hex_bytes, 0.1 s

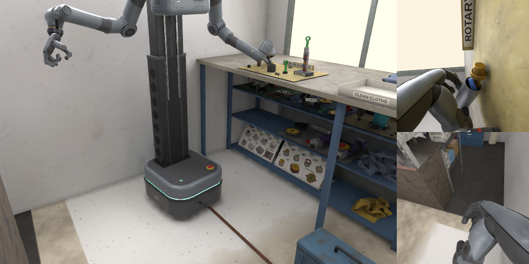R -608 239 1337, 60 77 -22, -76 46 -46, 22, tips 17 19 107, 26 73 109, 6 44 75, -13 40 66. L 431 346 2006, -33 55 77, -84 21 -50, 16, tips 18 -23 108, 26 -67 110, 6 -45 63, -14 -43 56. Base. Camera 1242, -1 40 92, 100 2 0

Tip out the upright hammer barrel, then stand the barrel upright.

800800800800800800C388008008008008008008008008008008008007F88087FD800800800FF4800800800800800800800800800800800800800800800
